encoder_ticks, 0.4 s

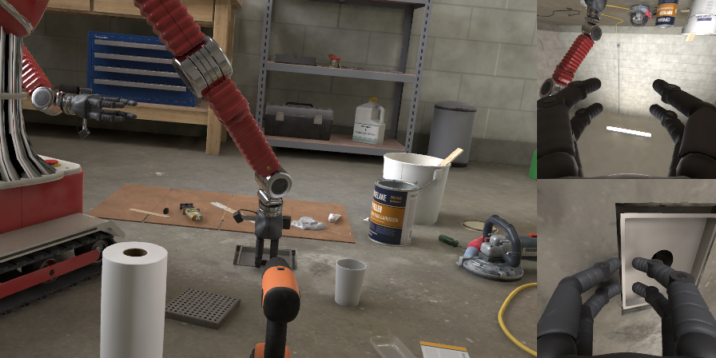R joints 53 37 -50 29 94 -32 -64, 512 -506 18, 22 11 -97, 86 45 25, 13, tips 19 -14 146, 18 15 147, -18 15 147, -18 -14 147. L joints 89 33 -124 95 -111 -44 72, 492 -42 347, 29 -96 -1, 96 29 -1, 63, tips 19 39 146, 18 -39 146, -18 -40 147, -18 40 146. Torso joints 17. Camera -736 -1122 549, 87 44 -22, 47 -88 9
2646,2466,1478,2380,3118,1683,1319,13,19,-14,146,18,15,147,-18,15,147,-18,-14,147,3055,2420,637,3132,787,1547,2865,63,19,39,146,18,-39,146,-18,-40,147,-18,40,146,17

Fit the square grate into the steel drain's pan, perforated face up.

2601,2624,1371,2666,3006,1717,1629,37,19,-28,147,18,28,147,-18,28,147,-18,-28,147,3055,2420,637,3131,786,1546,2865,63,19,39,146,18,-39,146,-18,-40,147,-18,40,146,17
